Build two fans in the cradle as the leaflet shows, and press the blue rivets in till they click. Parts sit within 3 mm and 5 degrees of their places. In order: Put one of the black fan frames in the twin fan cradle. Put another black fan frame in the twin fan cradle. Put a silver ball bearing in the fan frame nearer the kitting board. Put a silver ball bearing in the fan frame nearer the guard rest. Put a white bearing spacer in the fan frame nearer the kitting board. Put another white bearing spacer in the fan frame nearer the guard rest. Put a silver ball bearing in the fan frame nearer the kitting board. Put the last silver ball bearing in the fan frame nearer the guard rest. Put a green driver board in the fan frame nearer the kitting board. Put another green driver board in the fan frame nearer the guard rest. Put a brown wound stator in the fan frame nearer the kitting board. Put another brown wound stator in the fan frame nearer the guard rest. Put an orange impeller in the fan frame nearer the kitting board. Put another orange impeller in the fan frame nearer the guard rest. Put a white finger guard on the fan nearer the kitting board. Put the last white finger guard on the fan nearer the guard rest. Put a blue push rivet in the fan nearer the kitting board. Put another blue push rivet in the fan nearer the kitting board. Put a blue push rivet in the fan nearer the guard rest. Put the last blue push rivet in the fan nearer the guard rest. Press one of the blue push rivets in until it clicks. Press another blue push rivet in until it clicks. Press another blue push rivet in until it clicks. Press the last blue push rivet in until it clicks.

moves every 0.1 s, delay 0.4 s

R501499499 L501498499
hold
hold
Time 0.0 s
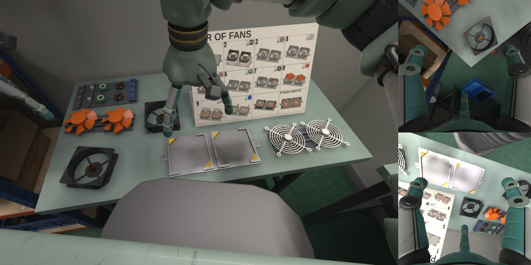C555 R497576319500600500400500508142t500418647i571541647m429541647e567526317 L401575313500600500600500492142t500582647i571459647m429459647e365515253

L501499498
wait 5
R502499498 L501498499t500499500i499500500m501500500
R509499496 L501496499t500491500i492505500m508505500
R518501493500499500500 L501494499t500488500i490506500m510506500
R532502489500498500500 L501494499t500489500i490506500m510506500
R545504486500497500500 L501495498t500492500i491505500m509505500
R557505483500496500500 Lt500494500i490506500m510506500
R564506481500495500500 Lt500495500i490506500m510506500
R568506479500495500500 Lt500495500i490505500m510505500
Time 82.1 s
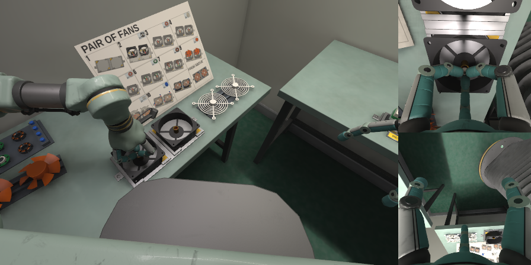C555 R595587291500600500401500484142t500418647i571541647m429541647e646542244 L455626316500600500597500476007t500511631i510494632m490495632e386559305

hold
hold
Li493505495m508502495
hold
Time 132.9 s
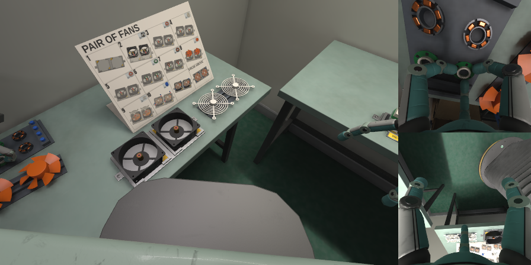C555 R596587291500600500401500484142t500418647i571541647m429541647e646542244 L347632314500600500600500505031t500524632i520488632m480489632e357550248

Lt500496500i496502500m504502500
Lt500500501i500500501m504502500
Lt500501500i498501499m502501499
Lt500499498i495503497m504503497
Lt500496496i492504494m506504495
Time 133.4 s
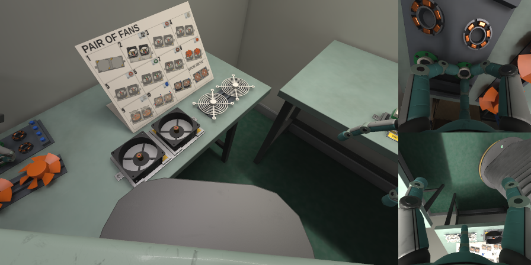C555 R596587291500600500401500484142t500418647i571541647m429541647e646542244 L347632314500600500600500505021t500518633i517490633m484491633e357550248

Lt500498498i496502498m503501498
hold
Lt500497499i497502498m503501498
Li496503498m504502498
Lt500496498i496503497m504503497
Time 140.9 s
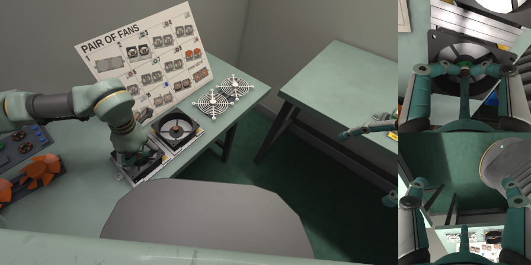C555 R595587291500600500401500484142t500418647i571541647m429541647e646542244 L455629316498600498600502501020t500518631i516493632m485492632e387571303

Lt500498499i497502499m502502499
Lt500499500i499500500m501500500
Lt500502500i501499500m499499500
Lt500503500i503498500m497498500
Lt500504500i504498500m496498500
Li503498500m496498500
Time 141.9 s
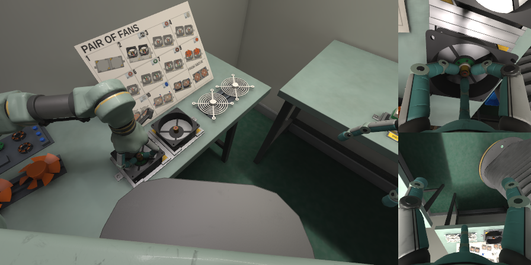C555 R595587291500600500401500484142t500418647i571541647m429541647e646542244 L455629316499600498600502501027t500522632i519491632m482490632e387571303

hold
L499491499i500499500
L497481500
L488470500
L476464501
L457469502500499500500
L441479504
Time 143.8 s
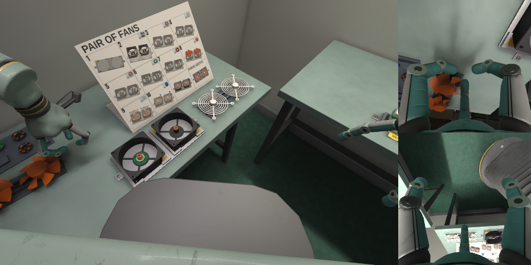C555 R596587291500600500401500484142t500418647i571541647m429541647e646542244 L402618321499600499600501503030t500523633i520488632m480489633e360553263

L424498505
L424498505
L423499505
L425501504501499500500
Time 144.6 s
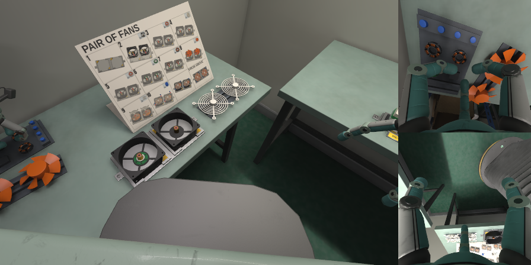C555 R596587291500600500401500484142t500418647i571541647m429541647e646542244 L352618324500600499600500504030t500523633i520488632m480488633e358551255

L485515500
hold
hold
hold
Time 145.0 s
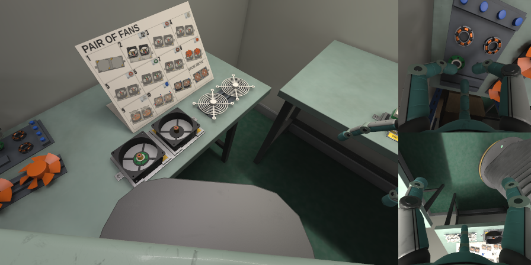C555 R596587291500600500401500484142t500418647i571541647m429541647e646542244 L337622325501600500600499505030t500523633i520488632m480488633e359553260

hold
hold
hold
L502498500
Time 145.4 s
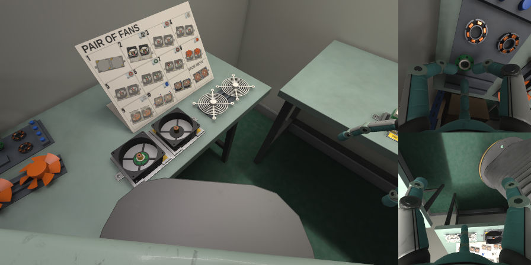C555 R596587291500600500401500484142t500418647i571541647m429541647e646542244 L334625326500600500600500505030t500523633i520488632m480488633e359554261

L503497500
hold
hold
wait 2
L500505498500501500500
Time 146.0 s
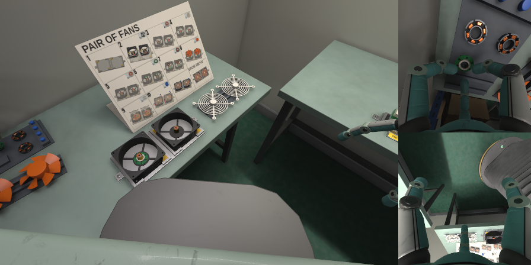C555 R596587291500600500401500484142t500418647i571541647m429541647e646542244 L335625326500600500600500505030t500523633i520488632m480488633e359554261

L500511498
L501516498500502500500
L501517499
L501515499
L501511499
L500507499
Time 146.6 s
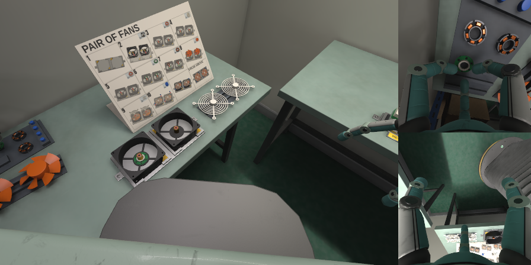C555 R596587291500600500401500484142t500418647i571541647m429541647e646542244 L335627326500600500600500504030t500523633i520488632m480488633e360555261

hold
hold
hold
Lt500496500i497502500m504502500
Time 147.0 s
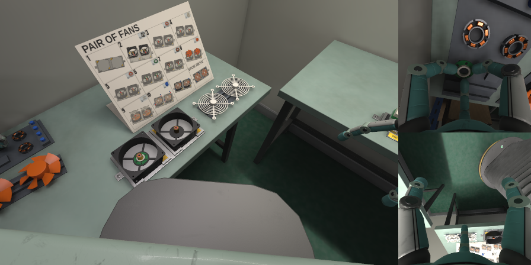C555 R596587291500600500401500484142t500418647i571541647m429541647e646542244 L335632326500600500600500503030t500523633i520488632m480488633e360556262

Lt500495500i496502500
Lt500495500m504503500
Lt500496500i500500501m504503500
Lt500502500i501499500m502501500
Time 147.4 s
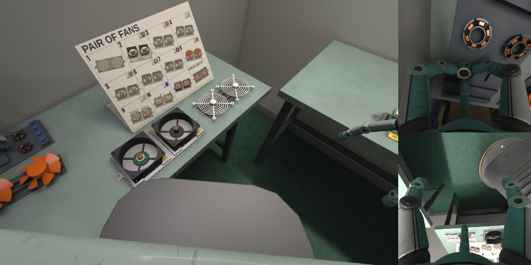C555 R596587291500600500401500484142t500418647i571541647m429541647e646542244 L335632326500600500600500503027t500521633i519489632m482489633e360556262

Lt500500499i497502498m502501498
L501499499t500498497i493504496m504502496
Lt500498499i495503498m503502498
Lm503502498
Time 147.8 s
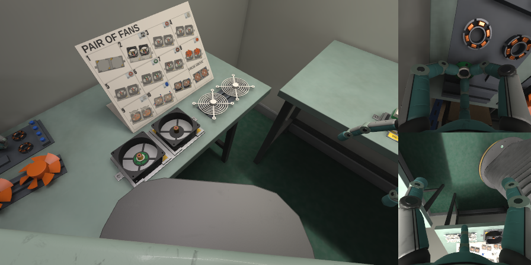C555 R596587291500600500401500484142t500418647i571541647m429541647e646542244 L335632326500600500600500503022t500518633i518489633m485491633e360556262

Lt500498499
hold
Lm503501499
hold
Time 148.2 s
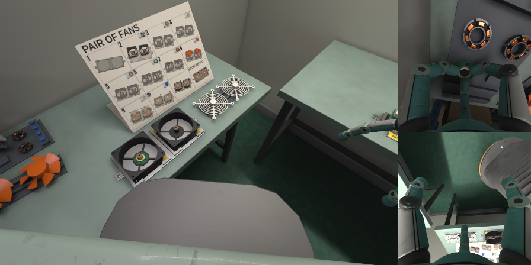C555 R596587291500600500401500484142t500418647i571541647m429541647e646542244 L335632326500600500600500503020t500519632i516491632m485492631e360556262

hold
L500498499
Li497502498
L500496499
L500494499i497502498m503502498
L501486499t500497499i496502498m504503498
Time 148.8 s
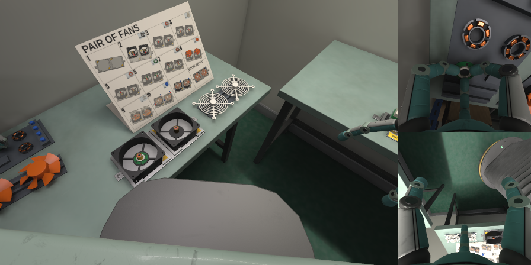C555 R596587291500600500401500484142t500418647i571541647m429541647e646542244 L335632326500600500600500503020t500519632i516491632m485492632e360556262

L501477499t500495498i494503497m506504497
L501462499
L503451499m506504496
L514446500499500501500
L529448501
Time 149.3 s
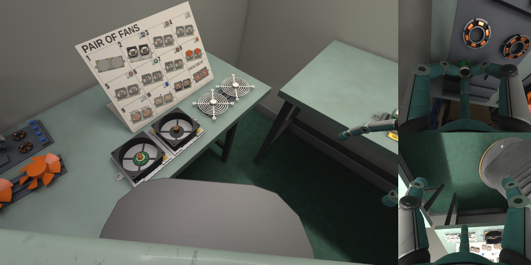C555 R596587291500600500401500484142t500418647i571541647m429541647e646542244 L335630326500600500600500503020t500519632i516491632m485492632e360555261

L548462501498500501500
L562476502498500501500
L572488502
L575495502498500501500
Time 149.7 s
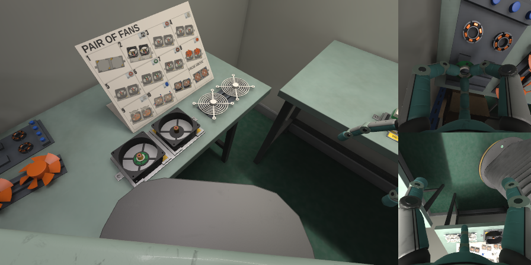C555 R596586291500600500401500484142t500418647i571541647m429541647e646542244 L337617326500600500600500503020t500518632i516491632m486492632e359552259

L577497502498500501500
L577499502
L577499503498500500500e506503526
L576499503498500500500e508503530
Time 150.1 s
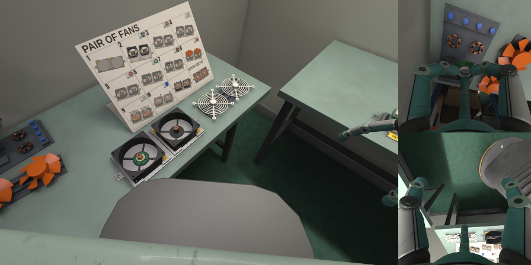C555 R596587291500600500401500484142t500418647i571541647m429541647e646542244 L354609327498600498600502503020t500518632i516491632m486492632e359551258

L576498503497500500500
L576498503
L576498504498500501500
L576498506498500501500
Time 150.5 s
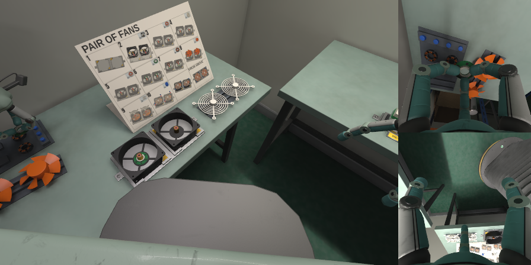C555 R596587291500600500401500484142t500418647i571541647m429541647e646542244 L377609328497600496600503503020t500518632i516491632m486492632e360552263

L576499507498500501500m506505495
L576499508
L576499510498500501500i495502497m505505496
L575499511498500501500t500497498i496502498m504504497
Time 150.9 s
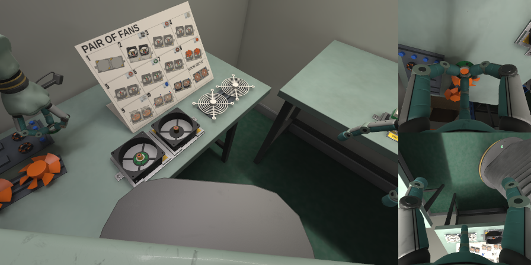C555 R596587291500600500401500484142t500418647i571541647m429541647e646542244 L400609329496600494600504503020t500518632i516491632m486492632e365554276

L575499512
L575499512498500500500
L575499513498500500500
L575499512
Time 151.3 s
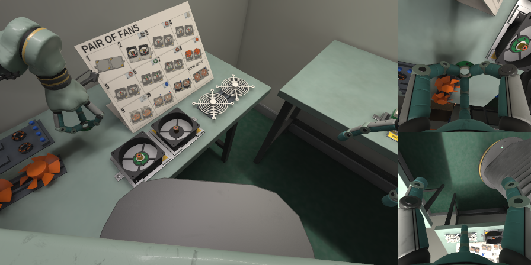C555 R596587291500600500401500484142t500418647i571541647m429541647e646542244 L423609332495600491600505503020t500518632i516491632m485492632e375556293

L575499513498500501500
L574500512
L574504512498500501500e570508537
L570510512
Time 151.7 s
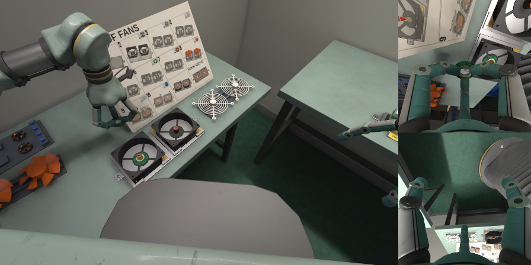C555 R595587291500600500401500484142t500418647i571541647m429541647e646542244 L449609337494599489600506503020t500519632i516491632m485492632e391558309

L557523509
L540534506499500500500
L522538503499500500500
L509533501499500500500
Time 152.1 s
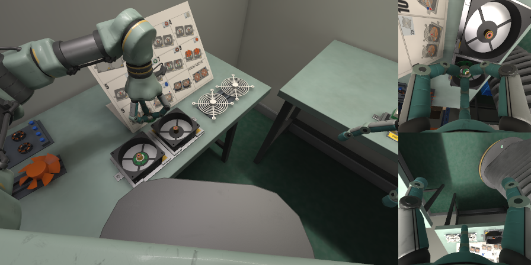C555 R595587291500600500401500484142t500418647i571541647m429541647e646542244 L468610340493599487600507503020t500519632i516491632m485492632e411560321

L502521500
L499511499500500500500
hold
hold
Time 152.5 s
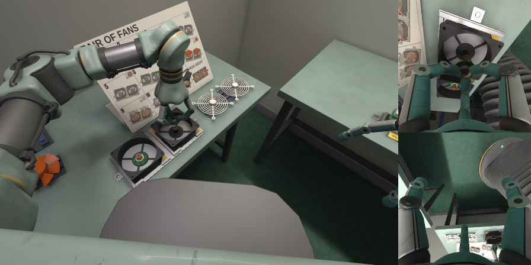C555 R595587291500600500401500484142t500418647i571541647m429541647e645542244 L481619343492599485600508502020t500519632i516491632m485493632e421566324

hold
hold
hold
hold
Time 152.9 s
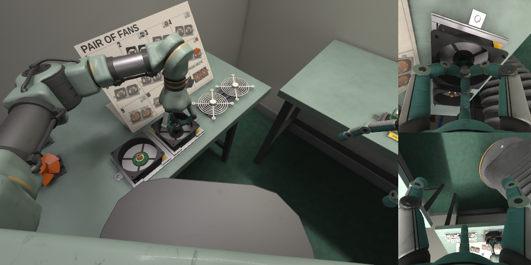C555 R595587291500600500401500484142t500418647i571541647m429541647e646542244 L482623343492599485600508502020t500519632i516491632m485493632e421568324

L498499499
L497499499
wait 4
L499503500499501500500
L499506501498503500500
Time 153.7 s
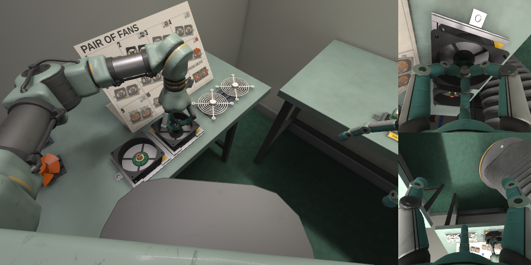C555 R595587291500600500401500484142t500418647i571541647m429541647e646542244 L481624343492599485600508502020t500519632i516491632m485493632e421568324

L499509500
L499508500
L498506498
L498503497
L497502496505500497500
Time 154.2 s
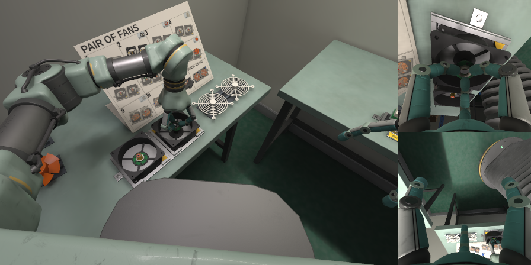C555 R595587291500600500401500484142t500418647i571541647m429541647e646542244 L481625343492598484600508500020t500519632i516491632m485493632e421569324

L498501496511500495500e485513492
L498502497513500493500
L498502497512500494500
L498501498508500495500
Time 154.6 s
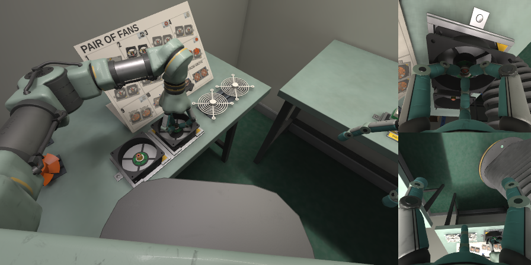C555 R595587291500600500401500484142t500418647i571541647m429541647e646542244 L481627342492598484600508500020t500519632i516491632m485493632e421570323

hold
Lt500496498m505503497
Li495502497m506503497
hold
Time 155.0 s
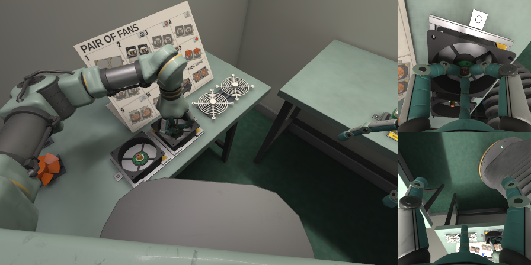C555 R595586291500600500401500484142t500418647i571541647m429541647e646542244 L481628342498600497600502500020t500519632i516491632m485493632e416574320

hold
L499500499
L499501499
L499503499
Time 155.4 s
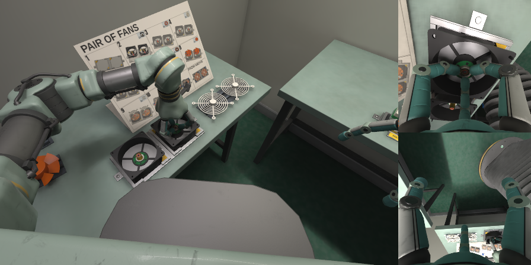C555 R595586291500600500401500484142t500418647i571541647m429541647e646542244 L481628342499600498600501500020t500518632i516491632m485493633e415575320

L499503499
L499503499
hold
hold
hold
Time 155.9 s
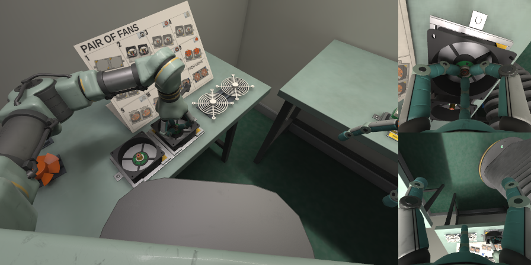C555 R595586291500600500401500484142t500418647i571541647m429541647e646542244 L481628342499600498600501500019t500519632i516491632m485493633e415575320

hold
Lt500498499i498501499m503501498
Lt500501500i499500500m501500500
Lt500502500i501499500m499499500
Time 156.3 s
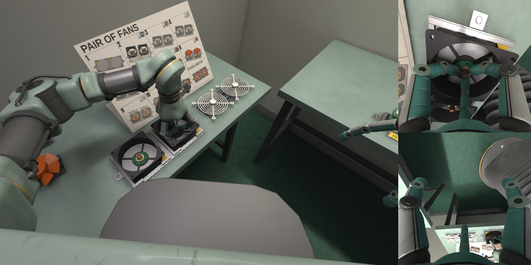C555 R595586291500600500401500484142t500418647i571541647m429541647e646542244 L481629342499600498600501500019t500519632i516491632m485493633e415575320

Lt500503500i503498500m497498500
Lt500504500i504498500m494497500
Lm495497500
hold
hold
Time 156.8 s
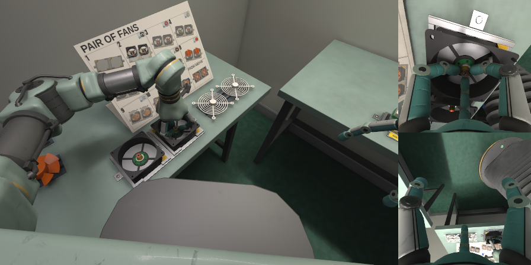C555 R595586291500600500401500484142t500418647i571541647m429541647e646542244 L481629342499600498600501500022t500520632i516490632m485492633e415575320

Lm500499500
hold
hold
L499491499
L499483499
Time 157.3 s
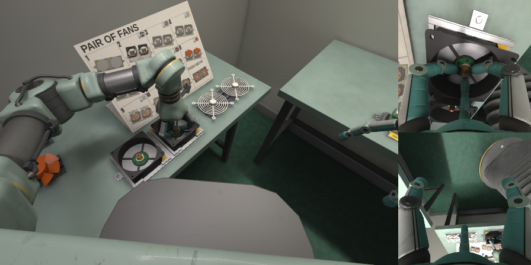C555 R595586291500600500401500484142t500418647i571541647m429541647e646542244 L481629342499600498600501500030t500523632i519489632m480489633e415575320

L499471499
L499464499
L499461499
L499464499
L499474499
hold
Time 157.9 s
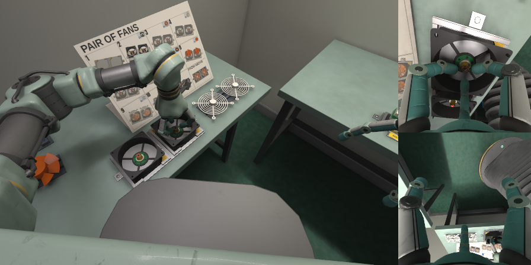C555 R595586291500600500401500484142t500418647i571541647m429541647e646542244 L481623342499600498600501500030t500523632i519489632m480489633e415571321

hold
hold
hold
Lt500500501i501499501
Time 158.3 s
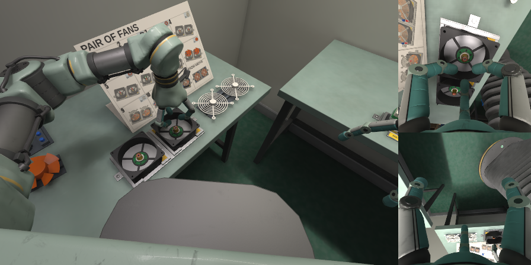C555 R595586291500600500401500484142t500418647i571541647m429541647e646542244 L481614342499600498600501500030t500523632i519489632m480489633e414565322

Lt500507506i507496506m494496506
Lt500525515i522487515m478487515
Lt500542515i536479515m463479515
Lt500544508i542476508m457476508
Lt500535500i532482500m468482500
Lt500519497
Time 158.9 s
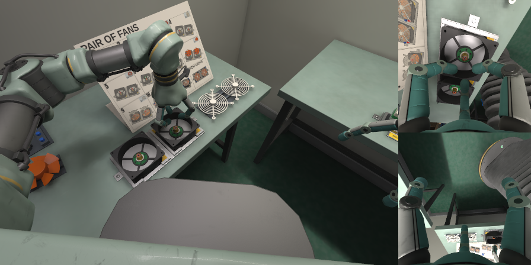C555 R595586291500600500401500484142t500418647i571541647m429541647e646542244 L481614342499600498600501500038t500527636i523487636m477487636e415565322

hold
hold
L499492499t500495500i497502499m503501499
L496486498500501500500t500484500i490506500m510506500
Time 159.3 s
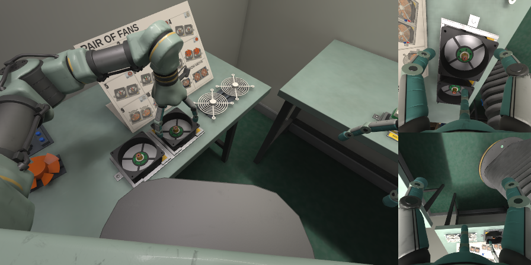C555 R595586291500600500401500484142t500418647i571541647m429541647e646542244 L481614342499600498600501500139t500577648i567461648m432461648e415565322

L488480495t500487500i490506500
L477478491500502500500t500491500i490505500m509505500e480490493
L464481486500503500500t500496500i490505500m509505500
L453486482500503500500t500496500i490505500m509505500
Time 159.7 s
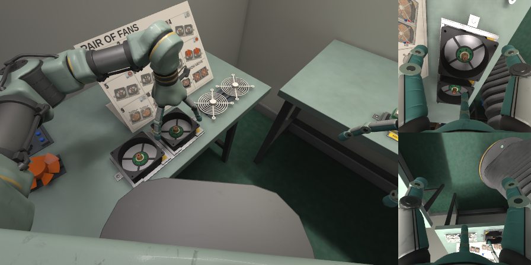C555 R595586291500600500401500484142t500418647i571541647m429541647e646542244 L481613342499600498600501500142t500578647i568461647m431461647e415564322

L446493479500503500500t500496500i490506500m509505500
L442496478500503500500t500494500i491506500m509505500
L441498478500503500500t500493500i490506500m509505500
L440499479500503500500t500492500i490506500m509505500
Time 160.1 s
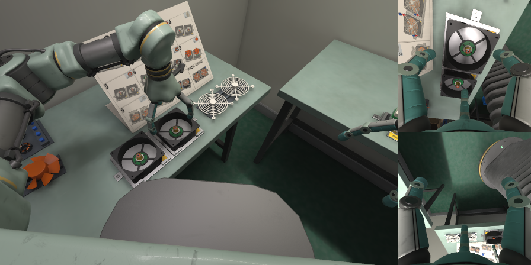C555 R595587291500600500401500484142t500418647i571541647m429541647e646542244 L472607339499600498600501498110t500564647i553469647m445469647e406561319

L440499480500503500500t500492500i490506500m510505500
L440499482500503500500t500492500i490506500m510506500
L439499485500503500500t500492500i489506500m510506500
L439499487500503500500t500491500i490505500m511506500
